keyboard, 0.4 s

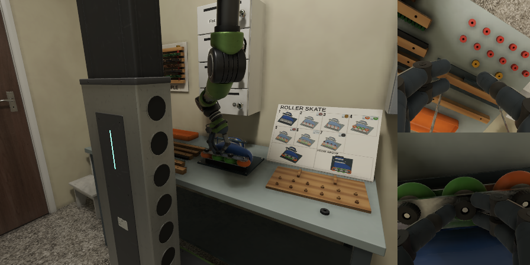R 83 343 947, -1 100 1, -81 -1 59, 16, tips 0 -17 145, 12 16 146, -12 16 146. L -422 148 1177, 0 100 0, -98 0 20, 28, tips 0 23 146, 12 -22 146, -12 -22 146. Base. Camera 426, -1 26 97, 100 3 0

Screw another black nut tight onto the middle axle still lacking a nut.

R> a1 s1 e51 x15
